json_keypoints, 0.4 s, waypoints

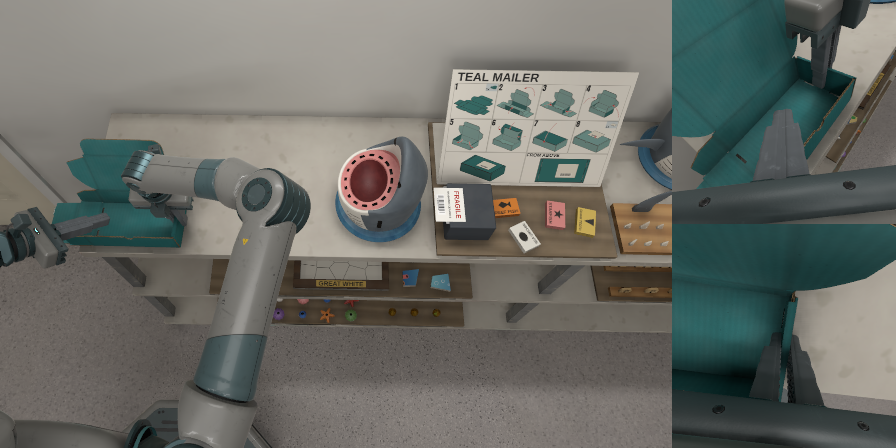R 630 -61 36, 7 -1 -100, -1 -100 1, 8. L 589 91 114, 57 -59 -57, -73 -69 -3, 0. Base. Camera 70 -450 1230, 42 0 -91, 2 -100 0
{"right": {"points": [622.1, -60.1, 155.5, 630.3, -47.2, 35.7, 630.0, -75.4, 35.9]}, "left": {"points": [520.1, 160.9, 182.6, 581.7, 83.7, 113.6, 596.2, 97.4, 114.2]}, "base": [0.0, 0.0, 0.000]}

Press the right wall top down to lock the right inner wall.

{"right": {"points": [622.4, -61.1, 155.5, 630.5, -51.9, 35.7, 630.3, -71.9, 35.8]}, "left": {"points": [492.7, 40.6, 171.7, 585.2, -5.8, 110.2, 592.6, 12.9, 110.4]}}
